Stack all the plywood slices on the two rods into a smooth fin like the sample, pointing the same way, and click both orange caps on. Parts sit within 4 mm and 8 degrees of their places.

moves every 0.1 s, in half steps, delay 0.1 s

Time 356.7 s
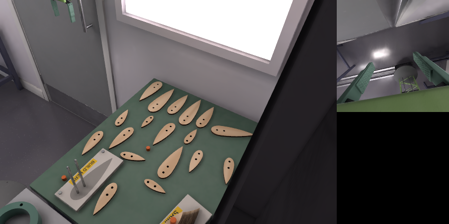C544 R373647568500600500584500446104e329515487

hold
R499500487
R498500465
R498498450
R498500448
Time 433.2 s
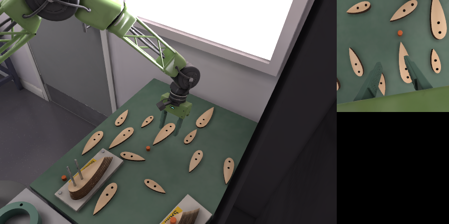C544 R507691422483595475416499555056e429558420

R598522569524500481500
R594524568524500483500
R590524562521500484500
R580522554518500487500
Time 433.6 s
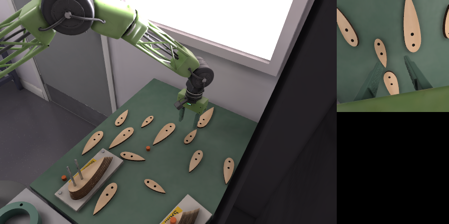C544 R527696437494600492416500555056e435568422

R568520547514500490500
R550518532
R535514522
R519510512501500498500
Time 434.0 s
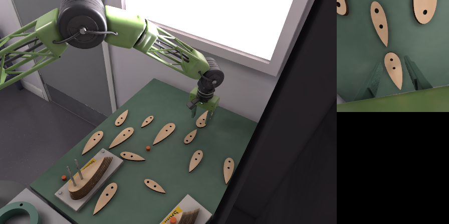C544 R540700446499600499416500555056e441579425

hold
hold
hold
R501514498
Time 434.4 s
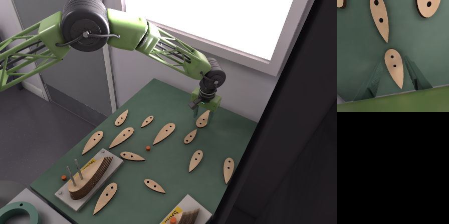C544 R542700447500600500416500555056e442582425

R499526497
R499530497
R500522500
R500516500
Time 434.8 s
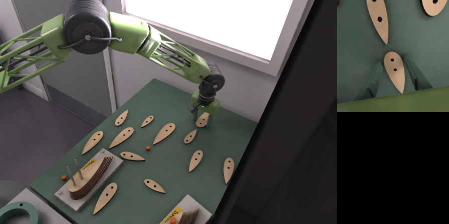C544 R541705447500600500416500555056e443584425

R500512500
hold
hold
R500502500500500500488
hold
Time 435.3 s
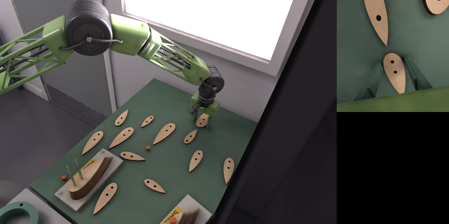C544 R541707447500600500416500555056e444585425

hold
hold
R496496499
R485482488
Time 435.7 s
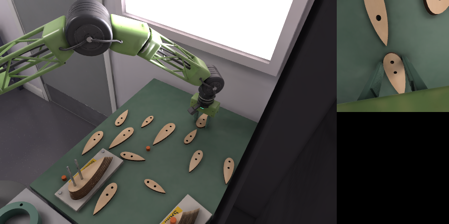C544 R541707447500600500416500555046e444586426

R471466476500500500497
R449456459
R430454448
R418452439
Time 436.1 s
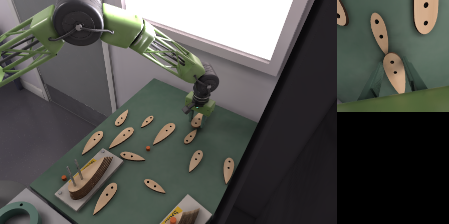C544 R533700441500600500416500555046e440576422

R417452436
R417456436
R417454436
R417456436
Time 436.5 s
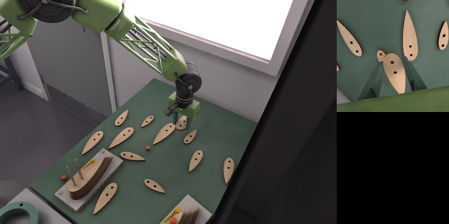C544 R515690427501600500416501555046e428556414

R415456436
R415458436
R417458436
R418460434
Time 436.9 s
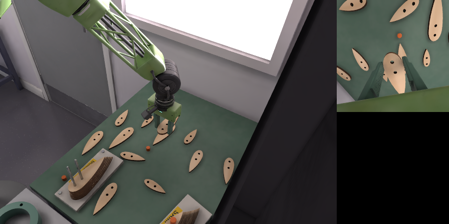C544 R497681413501600500416501555046e416540406

R415460436
R415460436
R415460436
R416462434500498500500
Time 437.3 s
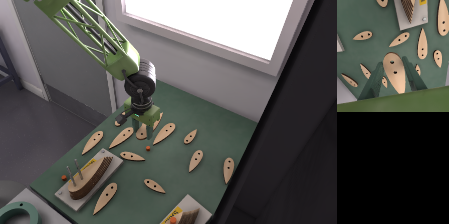C544 R479673399501600500416500555046e402526397

R414464433
R414466433
R415468436499500502500
R414470435
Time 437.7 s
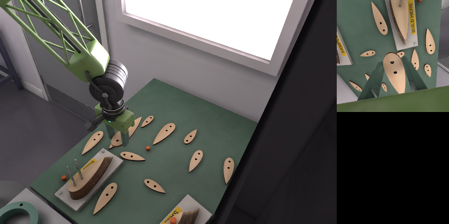C544 R461665385501600500416501554046e387515389

R412472432
R414476433
R419482437
R427492444
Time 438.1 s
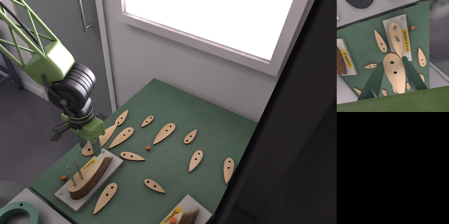C544 R442660371501600500416501554046e373507382

R439504453
R459516467
R476524480
R490518492
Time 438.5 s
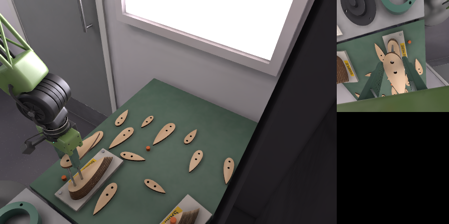C544 R431661362501600500416501554046e365503376

R497506497
hold
hold
R502506501
R501510503500502500500
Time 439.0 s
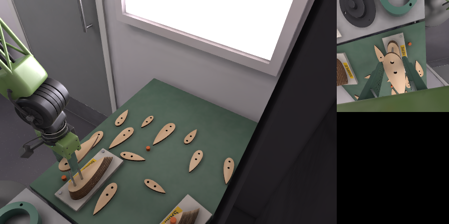C544 R430663362500600500416500554046e366504375

R500512500
R500512500
R500514500
R500516500499500502500
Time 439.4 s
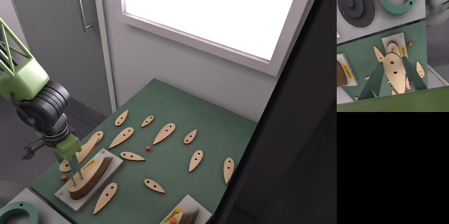C544 R430665362500600500416500555046e369505375

R498520499494500504500
R498524499488500508500
R498524499480500514500
R499522497472500517500
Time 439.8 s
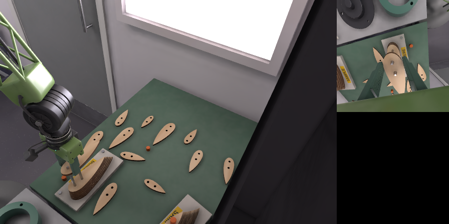C544 R430670362497600496416500555046e373507376

R499522497467500519500
R499522497467500519500
R499522497469500520500
R499520497469500520500
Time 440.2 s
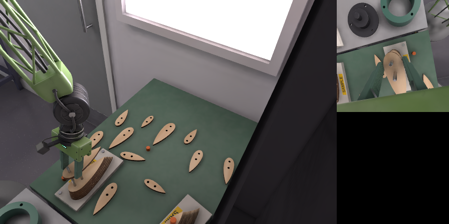C544 R429674361483595474416500555047e384513383

R499520497468500522500
R499520497466500521500
R499522497466500521500
R498522499469500520500
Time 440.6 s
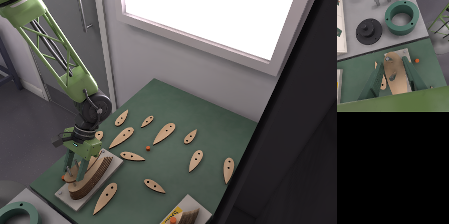C544 R429679360469583453416500555047e398523391

R500522500469500520500
R500522500471500519500
R500526500489500506500
R500532500508500495500
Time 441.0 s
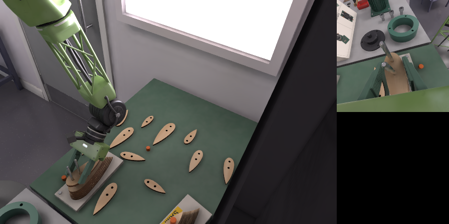C544 R429683360458565436416500555046e412535398

R500526500514500492500
R500518500
R500508500
hold
